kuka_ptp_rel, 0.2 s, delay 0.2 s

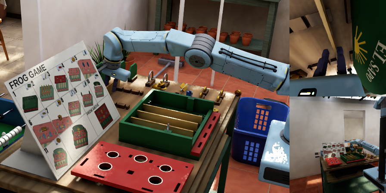R joints -10 71 -29 32 5 84 60, 811 36 54, 17 0 -99, 99 -1 17, 23. Torso joints 532. Camera 147 1438 730, 31 -85 -42, -93 -36 5

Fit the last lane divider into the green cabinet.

PTP_REL {A1 -0.05, A2 -0.10, A3 0.03, A4 0.22, A5 0.06, A6 -0.16, A7 0.00}
GRIP(7.0)
